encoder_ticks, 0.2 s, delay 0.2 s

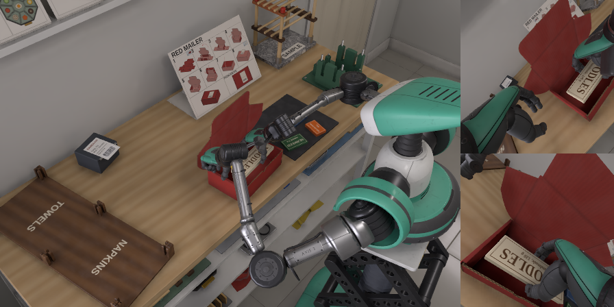R joints 85 26 -86 104 44 -86 82, 517 -3 112, 0 0 -100, 100 -7 0, 53, tips 14 11 124, 24 79 125, 6 79 125, -10 42 56, -22 41 51. L joints 57 50 -35 111 61 -84 18, 529 194 200, 1 -1 -100, -92 40 -1, 28, tips 15 -25 124, 24 -68 125, 7 -68 125, -10 -40 66, -21 -39 60. Torso joints 269. Base. Camera -58 1029 1330, 38 -59 -71, -84 -55 0
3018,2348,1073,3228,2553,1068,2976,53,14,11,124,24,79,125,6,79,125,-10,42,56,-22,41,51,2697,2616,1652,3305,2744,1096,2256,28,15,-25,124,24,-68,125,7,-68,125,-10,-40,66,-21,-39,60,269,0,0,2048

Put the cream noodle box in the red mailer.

3000,2349,1063,3214,2533,1091,2977,38,16,31,121,23,67,124,6,71,123,-10,42,56,-21,41,51,2697,2615,1651,3304,2744,1097,2255,28,15,-25,124,24,-69,125,7,-68,125,-10,-41,66,-21,-39,60,270,0,0,2048
